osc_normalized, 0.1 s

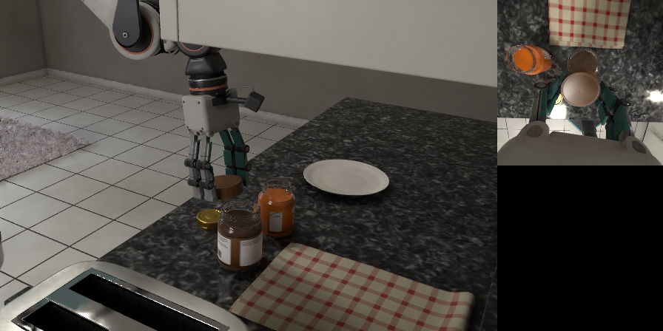R 605 -366 142, 10 -14 -99, -81 -58 0, 71. Camera 438 -1158 533, 24 88 -40, 97 -25 2

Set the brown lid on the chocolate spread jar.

[0.034, -0.043, -0.025, 0.000, 0.000, 0.000, -0.02]
